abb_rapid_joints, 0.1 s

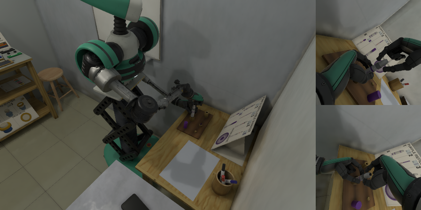R joints 68 11 -96 91 38 -47 43, 413 169 137, 4 5 -100, 61 79 7, 13, tips 13 25 124, 19 61 127, 6 45 69, -10 42 62, -22 41 56. L joints -22 5 0 88 -21 30 113, 412 172 82, 66 -75 0, -75 -66 1, 15, tips 15 -29 124, 23 -59 126, 7 -59 126, -10 -43 56, -22 -42 51. Torso joints 320. Base. Camera 588 -732 916, -33 68 -66, 89 45 1
T_ROB_R: MoveAbsJ [67.9,11.2,-96.1,90.7,37.8,-46.6,43.3], vmax, fine, tool0;
T_ROB_R: g_MoveTo 13.2;
T_ROB_R: Set_thumb [13.1,24.8,124.5];
T_ROB_R: Set_index [19.2,60.9,126.7];
T_ROB_R: Set_middle [6.5,45.1,69.3];
T_ROB_R: Set_ring [-9.7,41.8,61.9];
T_ROB_R: Set_little [-21.6,40.7,55.8];
T_ROB_L: MoveAbsJ [-22.2,4.9,0.2,87.9,-20.7,29.5,113.0], vmax, fine, tool0;
T_ROB_L: g_MoveTo 14.9;
T_ROB_L: Set_thumb [14.9,-29.2,124.3];
T_ROB_L: Set_index [23.3,-58.8,125.7];
T_ROB_L: Set_middle [6.7,-59.4,125.7];
T_ROB_L: Set_ring [-10.2,-42.7,56.1];
T_ROB_L: Set_little [-22.1,-42.1,51.0];
Set_torso [319.7];
Set_base [0.0,0.0,0.0];

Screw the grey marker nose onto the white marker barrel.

T_ROB_R: g_MoveTo 4.6;
T_ROB_R: Set_thumb [1.2,31.8,124.5];
T_ROB_R: Set_index [30.2,54.9,126.7];
T_ROB_R: Set_middle [6.5,45.0,69.3];
T_ROB_R: Set_ring [-9.7,41.7,61.1];
T_ROB_R: Set_little [-21.3,40.8,55.9];
T_ROB_L: g_MoveTo 0.1;
T_ROB_L: Set_thumb [15.8,-46.5,119.3];
T_ROB_L: Set_index [21.9,-48.5,122.2];
T_ROB_L: Set_middle [6.2,-51.1,122.1];
T_ROB_L: Set_ring [-10.6,-42.1,56.0];
T_ROB_L: Set_little [-21.8,-42.2,50.9];
Set_base [0.2,0.0,0.0];
